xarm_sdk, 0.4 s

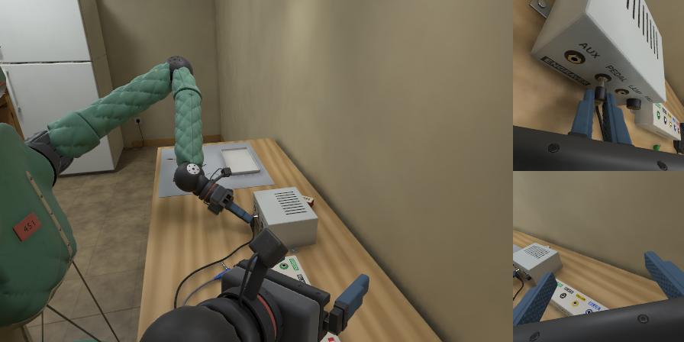R 734 -419 276, 72 66 -21, 69 -71 14, 110. L 687 43 45, 78 -35 -52, 9 -76 64, 12. Camera 618 -721 570, 11 89 -44, 99 -12 0
right.set_servo_cartesian([733.7, -418.6, 275.6, 146.2, -75.1, 77.4])
right.set_gripper_position(850)
left.set_servo_cartesian([686.6, 43.2, 44.8, 128.8, -34.3, 41.5])
left.set_gripper_position(95)

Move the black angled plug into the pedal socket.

right.set_servo_cartesian([734.8, -418.5, 274.9, 146.1, -75.1, 77.5])
left.set_servo_cartesian([704.6, 45.1, 44.5, 128.6, -34.6, 41.8])
left.set_gripper_position(0)
